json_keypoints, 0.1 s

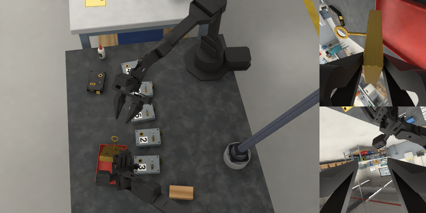R 439 -64 280, 42 80 -43, -82 54 20, 38. L 484 14 100, 43 -70 -57, 13 67 -73, 20. Camera 364 483 1400, -4 -46 -89, -100 6 2
{"right": {"points": [388.5, -160.1, 332.1, 462.9, -80.0, 274.7, 414.9, -48.5, 286.2]}, "left": {"points": [432.1, 97.7, 168.0, 486.6, 27.3, 85.1, 481.2, 0.4, 114.1]}}

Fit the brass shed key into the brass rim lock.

{"right": {"points": [388.6, -159.9, 332.2, 462.9, -79.7, 274.7, 415.0, -48.3, 286.2]}, "left": {"points": [431.0, 97.0, 155.2, 484.4, 23.9, 75.0, 481.1, 3.7, 96.8]}}
